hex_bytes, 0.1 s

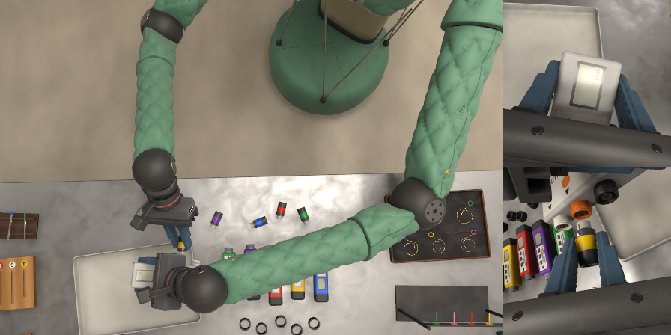R -160 983 -53, 18 64 -75, -94 34 6, 21. L -242 959 -124, -74 67 4, 8 3 100, 55. Camera 1918, 0 99 12, 100 0 0

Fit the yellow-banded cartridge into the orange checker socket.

81F8058097DA8007D6FFF801801801800800800AC3
